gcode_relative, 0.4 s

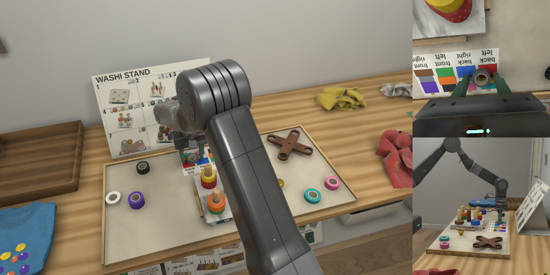R 682 80 30, 0 0 -100, 0 100 0, 56. Base. Camera 19 176 741, 72 -16 -68, -25 -97 -3

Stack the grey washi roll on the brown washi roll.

G91 G1 X0.3 Y-0.6 Z0.7 A0.0 B0.0 C0.0 S36.8
